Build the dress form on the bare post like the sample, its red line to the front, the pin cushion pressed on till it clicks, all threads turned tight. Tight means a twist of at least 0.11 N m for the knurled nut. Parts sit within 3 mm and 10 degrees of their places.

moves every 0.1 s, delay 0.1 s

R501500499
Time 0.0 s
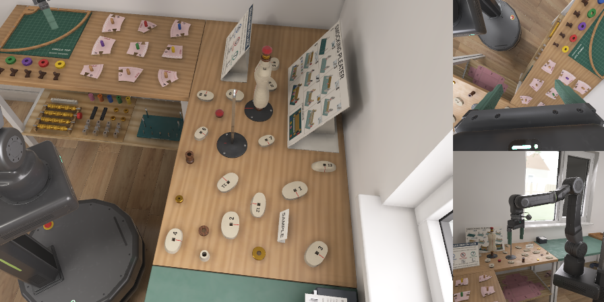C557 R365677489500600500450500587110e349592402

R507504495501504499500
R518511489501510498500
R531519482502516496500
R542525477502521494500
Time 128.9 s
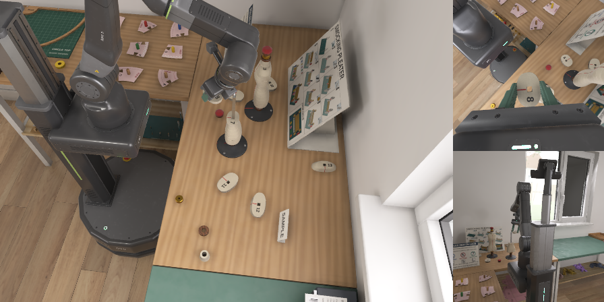C557 R495700430472588538581500559046e440597438

R522487488500534500500
R522488489499532500500
R519490490499528500500
R515493492500521500500
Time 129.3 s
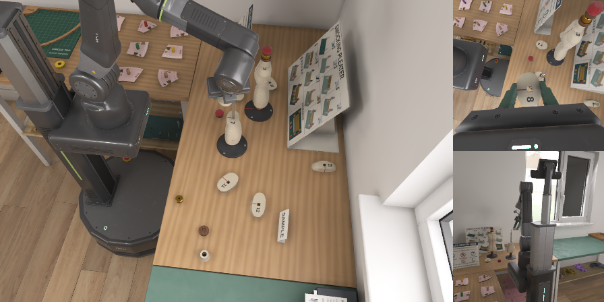C557 R505695424494588547599500512046e437596435

R511495494500515499500
R505497498500508499500
hold
hold
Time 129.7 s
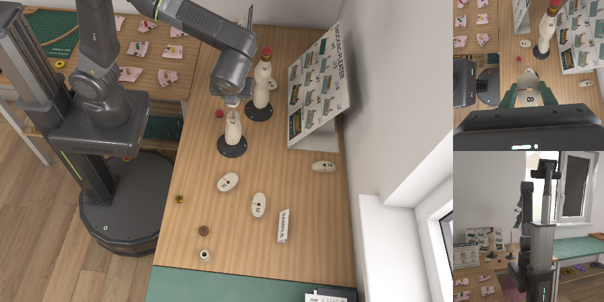C557 R510693422506588547599500488046e435595434

hold
hold
hold
R499500501
hold
hold
R499499501
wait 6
R500500511
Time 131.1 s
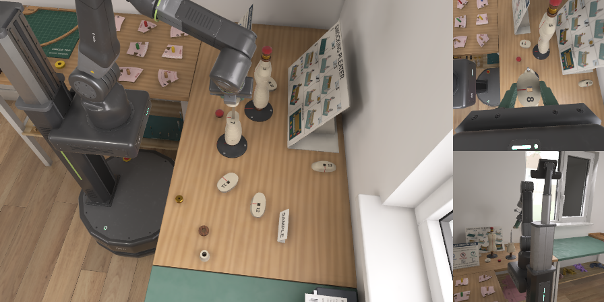C557 R510693422506588547599500488046e435595435

R501500521
R502500526
R502502525
R501505518
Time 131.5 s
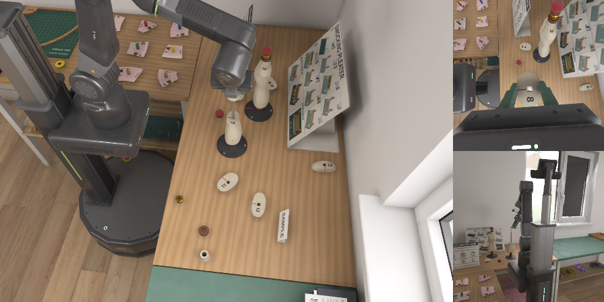C557 R511693429506588547599500488046e434595437

R500507511500501500500
R499509505
R499512502500500500500
R500514500
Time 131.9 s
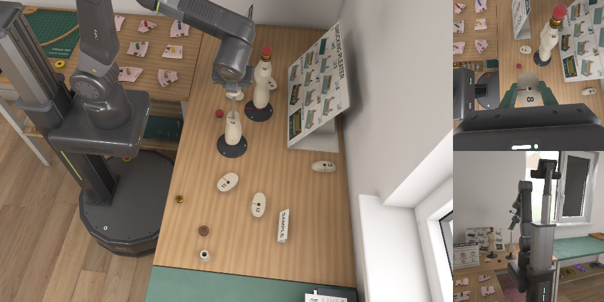C557 R511696435506588547599500487046e435595439

R500515500
R499515500
R498516500
R499522500
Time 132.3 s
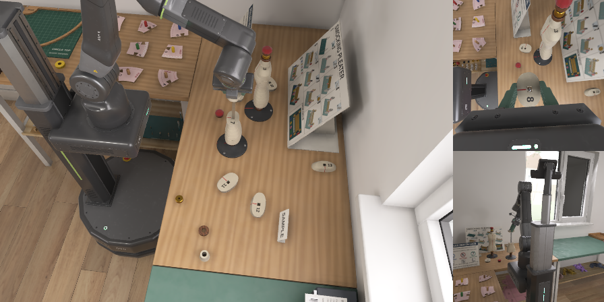C557 R511703435506588547599500488046e438596438

R499530501
R499537501
R499540501
R499538500
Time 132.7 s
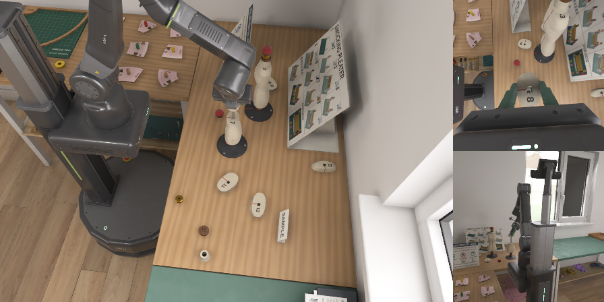C557 R511715435506588547599500488046e446599436

R499531500
R499522500
R499514500
R499506500
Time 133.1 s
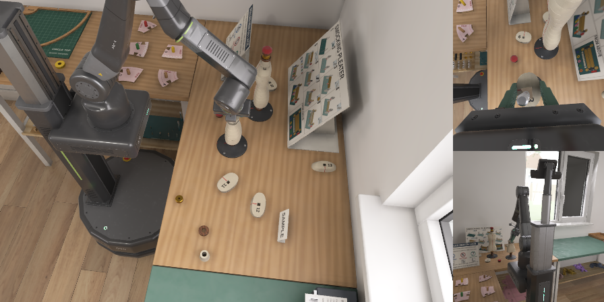C557 R511730435506588547599500488046e456604433

hold
R499500500
hold
hold
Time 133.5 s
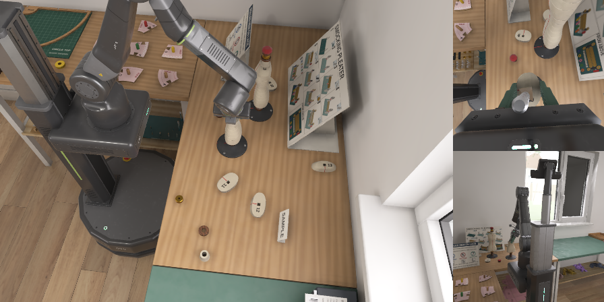C557 R511731435506588547599500488046e457605433

R499500501499500500514
hold
hold
hold
hold
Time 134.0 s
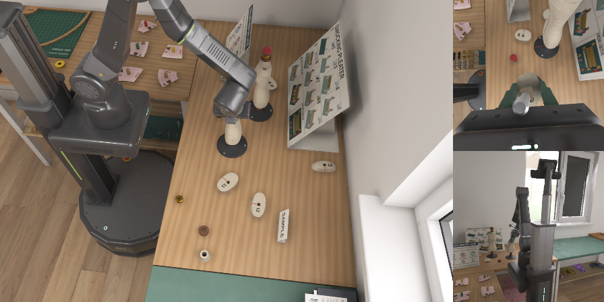C557 R511731435506588547599500488047e457605433

R499499500
R499497499
R498488494
R498477490
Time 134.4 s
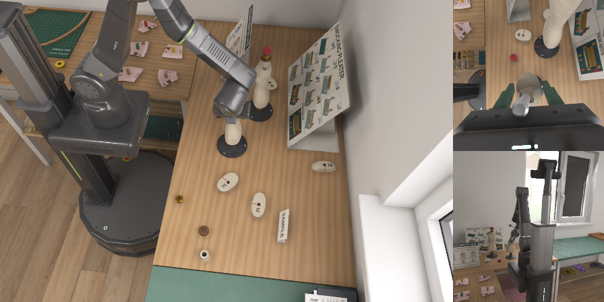C557 R511731434506588546599500488060e457605433

R498471495501500500500
R500469506501500500535
R502465523501500500500
R502464538501501500500
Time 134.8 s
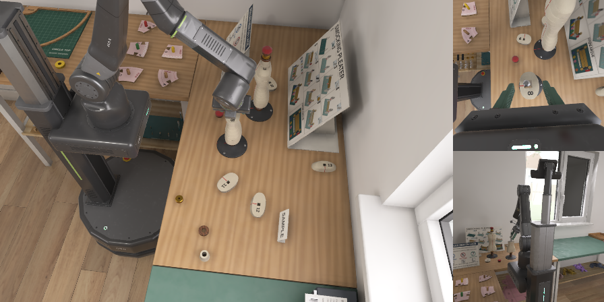C557 R511720433506588547599500487060e449601434

R499472545501503500500
R494484547500504500500
R485499548499504500500
R477511547499503500500
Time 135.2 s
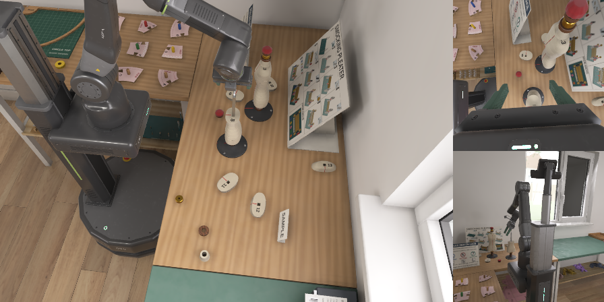C557 R511708451508588547599500484095e438596443

R474519544500501500500
R476525540
R487534537501501500500
R500543535501504500500
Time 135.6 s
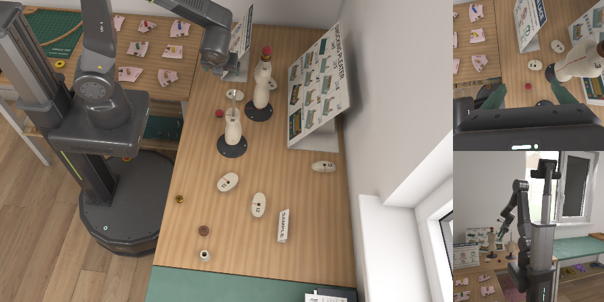C557 R501716471509588546598500481095e434594450

R512550532500506500500
R520553529500508500500
R525555526500509500500
R525555522500509499500
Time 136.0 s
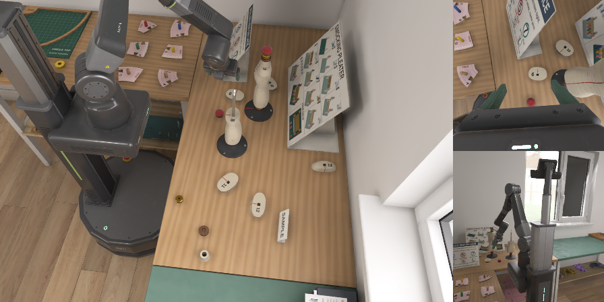C557 R505737485512588545596500473095e453603459

R521552517500507499500
R517547513500506500500
R510538507
R503527502
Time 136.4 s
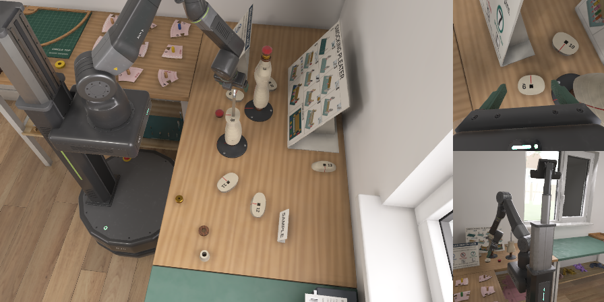C557 R515760494517589543593500463095e473619468

R500513499
hold
R499499499
hold
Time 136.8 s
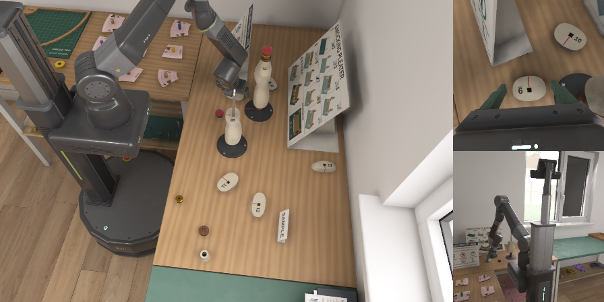C557 R516768494518589543592500462095e479625470

R499500499
R500505499
R500511499
R499511500
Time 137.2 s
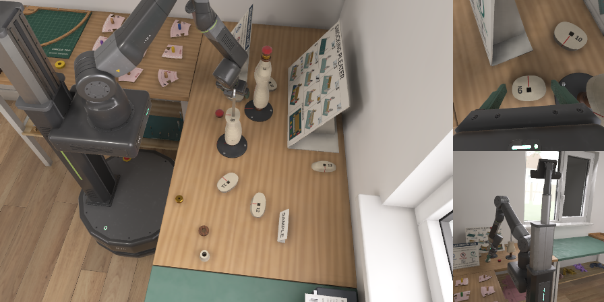C557 R516769494518588543592500462095e480626469

R499507500
hold
R499501499
hold
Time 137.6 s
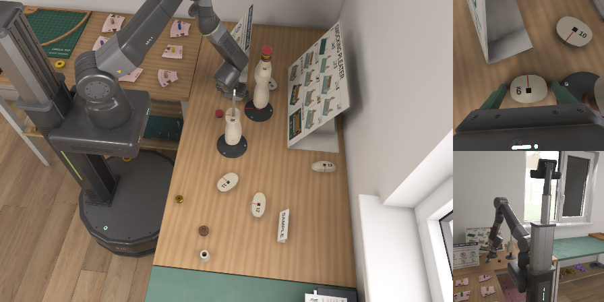C557 R516772494518589543592500462095e483629470

R499499499500501500467
hold
hold
hold
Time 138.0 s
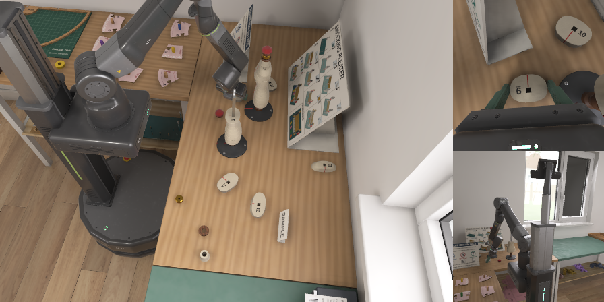C557 R516772494518589543592500461074e483629470

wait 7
R500499499
hold
R499499499
hold
R499497499
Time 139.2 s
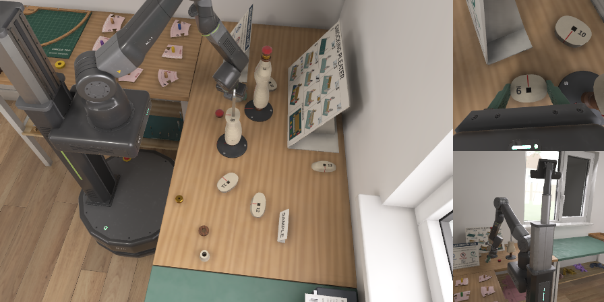C557 R516772494518589543592500461073e483629470

R499486499500499499500
R498472497500497499500
R494458491500492500500
R490450485500486501500
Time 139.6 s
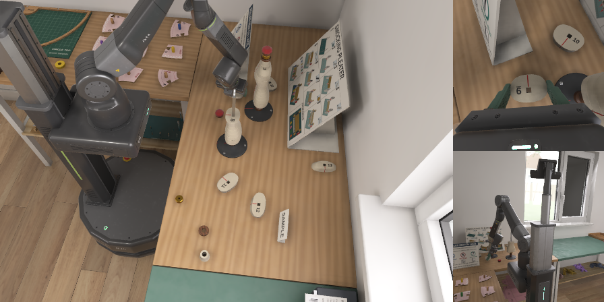C557 R515764493517588544594500465073e478624469

R487446478500480500500
R486446472499474500500
R487447468499470500500
R489450465499467501500
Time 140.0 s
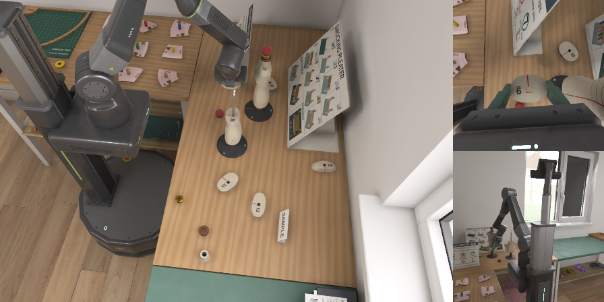C557 R510741483502589546600499497073e463609460

R492455464499466501500
R496459464499466500500
R500461464499465500500
R502460464499465500500
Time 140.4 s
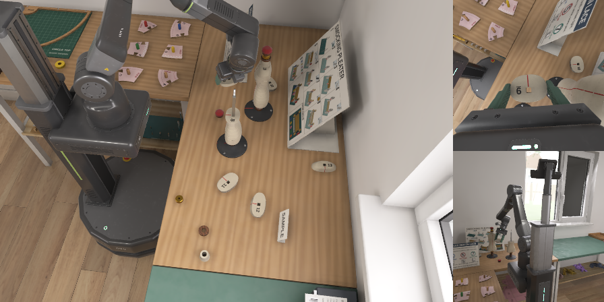C557 R507721467480589540589500546073e454603452

R503455464500466500500
R502451464500467500500
R502453465500469500500
R502459466500471501500
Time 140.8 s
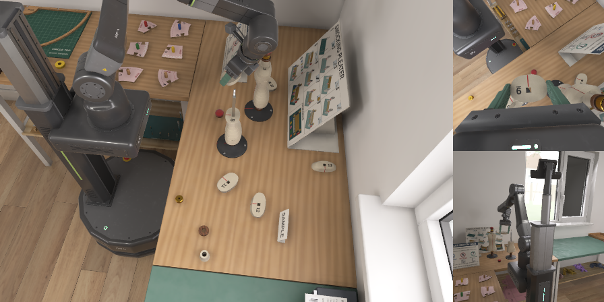C557 R509702451464590525556500583073e451601449

R502473467501474502500
R501488468501477502500
R501499472500481502500
R501505479500486502500
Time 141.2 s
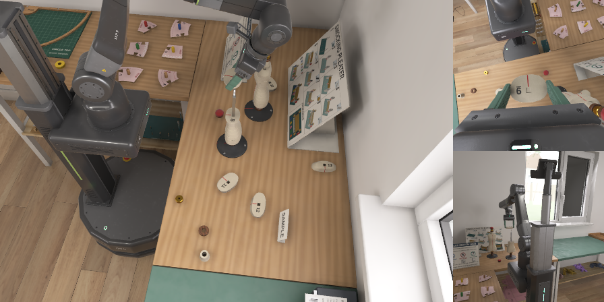C557 R509692437455589510522500597073e452601447

R500504489500493501500
hold
hold
R499500500
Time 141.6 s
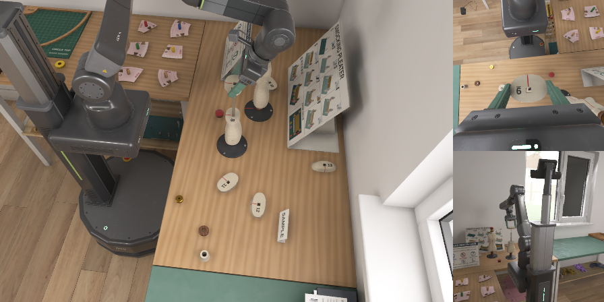C557 R510693433453588506513500599073e454603446

hold
hold
R499502501
R499506501
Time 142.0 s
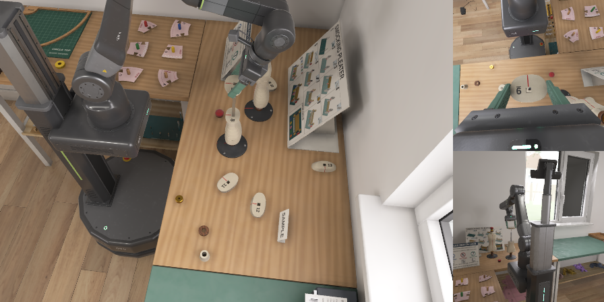C557 R510694433453588506513500599073e454603446

R499510500
R499512500
R498513500
R498514500
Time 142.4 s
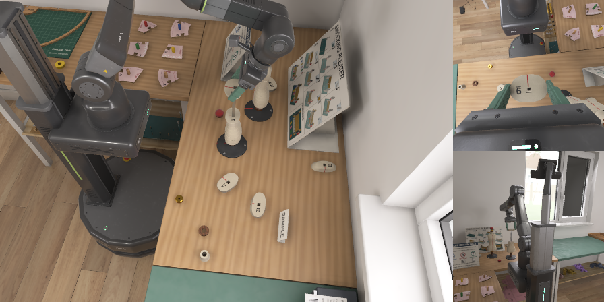C557 R510698433453588506513500599073e456604446

R499515500
R499518500
R499526500
R500535500500499499500
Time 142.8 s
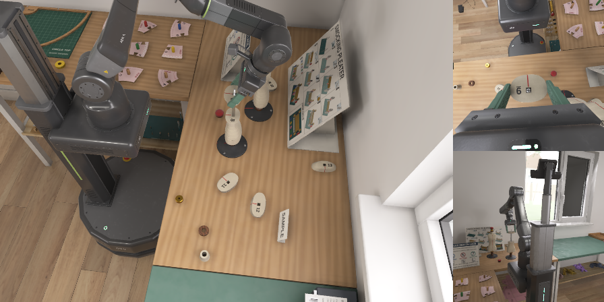C557 R510706433453588506513500599073e459605446

R500542500
R499542500
R499533500
R499520500
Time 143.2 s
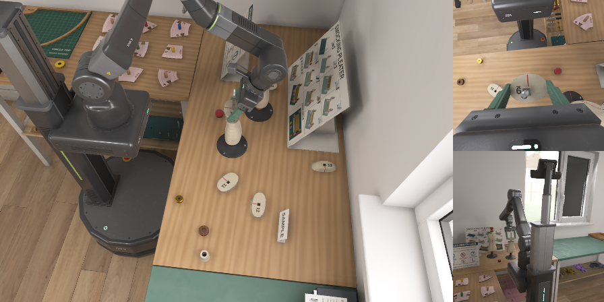C557 R510724433453588506512500599073e467611446

R499509500
hold
hold
R499500500500500500514
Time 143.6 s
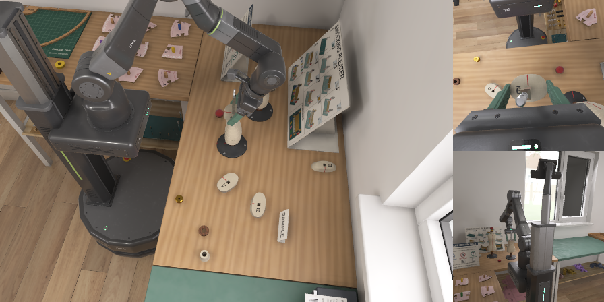C557 R510728433454589506512500599073e470613446

hold
hold
hold
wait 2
R502492500
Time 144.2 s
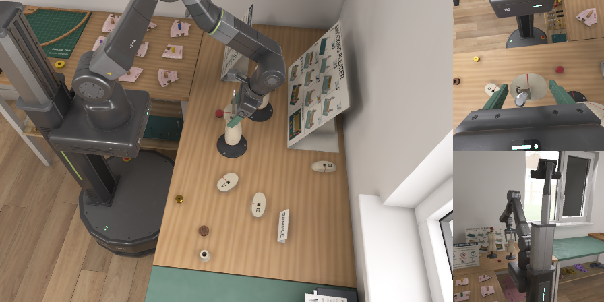C557 R510728433454588506512500599087e470613446

R508480499
R514471503500499501500
R517468511500495501500
R518468524500490501500
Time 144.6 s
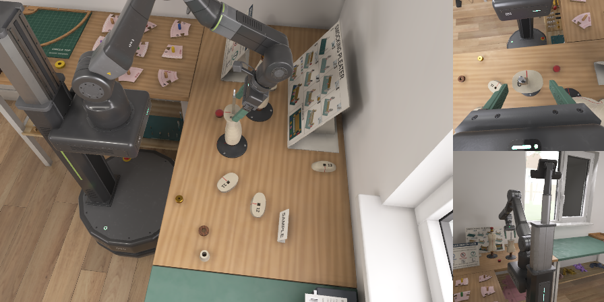C557 R514719434453588505511500599087e469612446

R518468539500485502500
R517471548500482501512
R515476550500481499500
R511482544501483496500
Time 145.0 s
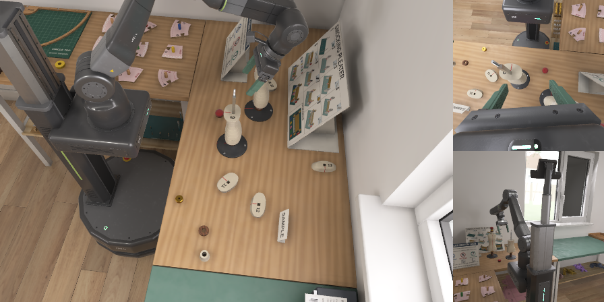C557 R523706451452588494487500599088e468612456

R509489535503486493500
R511496528503488491500
R519502524503490491500
R529508525503491494500
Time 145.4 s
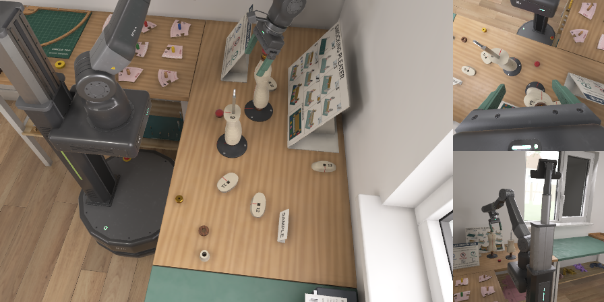C557 R528702466464592487467500594099e465611464

R538513529502491497500
R540520534500491500500
R536528538499492502500
R528538538498495503500
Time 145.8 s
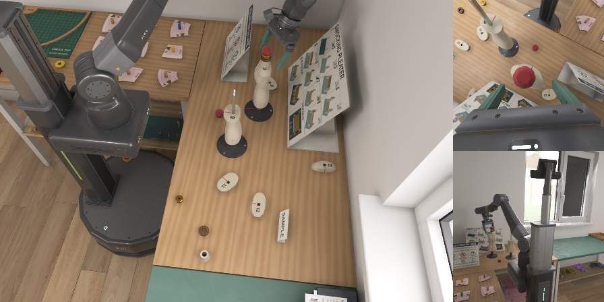C557 R545709480468593484454500589099e475622473

R518546537498498503500
R509551534498501503500
R502554531498502503500
R498556528499503503500
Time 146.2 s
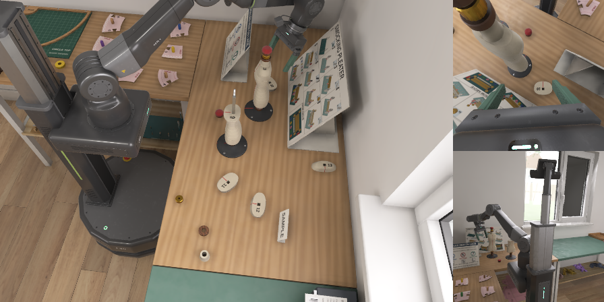C557 R553730496464591480452501588099e488644485

R495557526499504503500
R494556522499504503500
R494552517500504502500
R496543510
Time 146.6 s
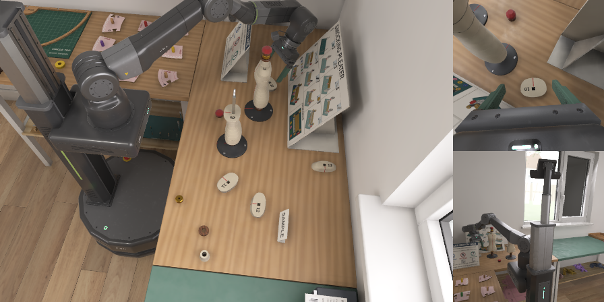C557 R551755507458588480457500590099e494664494

R498531504500501500500
R498519500
R499507499
hold
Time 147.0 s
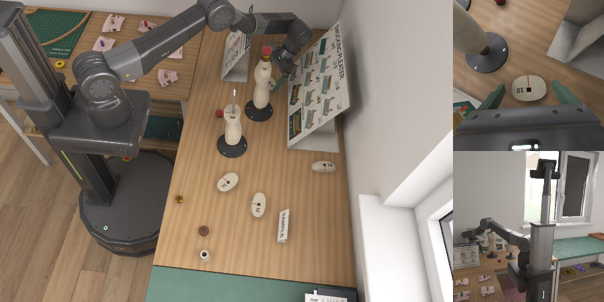C557 R550768509457588480458500591099e496674496

hold
R499499499
R499500499
R500506499
R500511500
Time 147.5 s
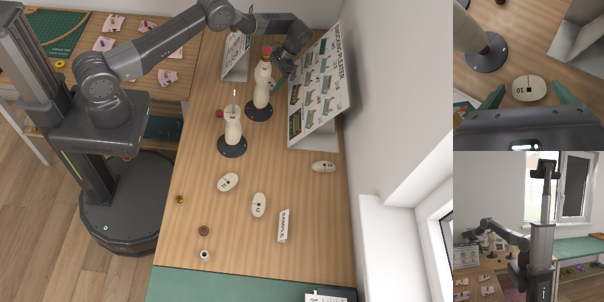C557 R551768509457588480458500591099e496674496

R499510500
R499506499
R499503499
hold
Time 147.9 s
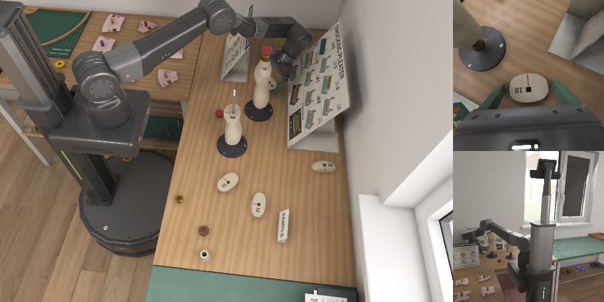C557 R551772509457588480458500591099e497678496

hold
R499499499500500500467
hold
hold
hold
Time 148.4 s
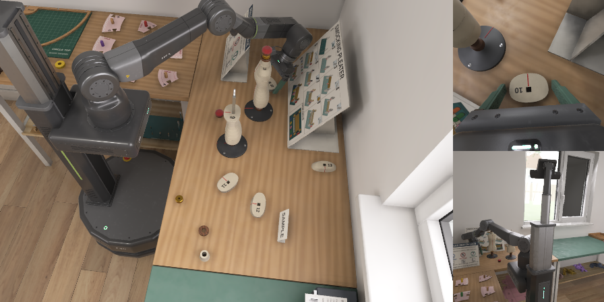C557 R551772509457588480458500591085e497678496

hold
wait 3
R498485499
R497469499500500499500
R494454499501500498500
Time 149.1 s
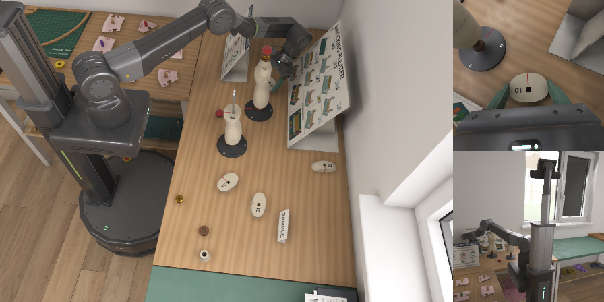C557 R551770509457588480458500591077e496677496

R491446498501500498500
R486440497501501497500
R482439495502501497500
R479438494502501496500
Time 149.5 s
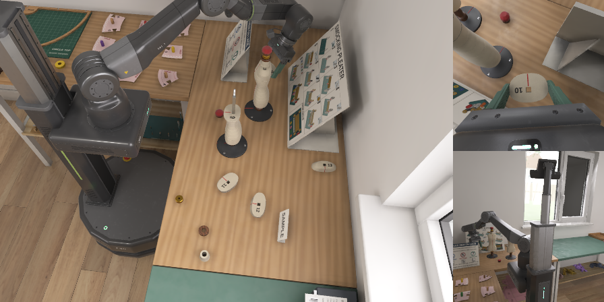C557 R547748509460590482459500591077e490655494

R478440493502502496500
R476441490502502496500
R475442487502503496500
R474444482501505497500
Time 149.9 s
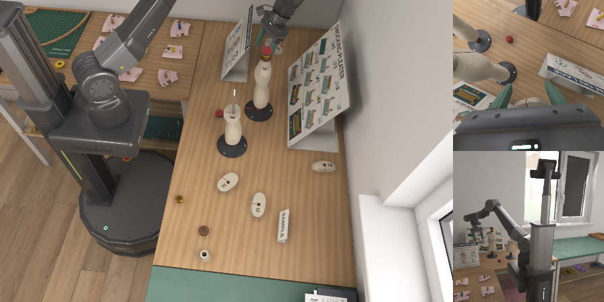C557 R538722506466593486461500592066e477630487

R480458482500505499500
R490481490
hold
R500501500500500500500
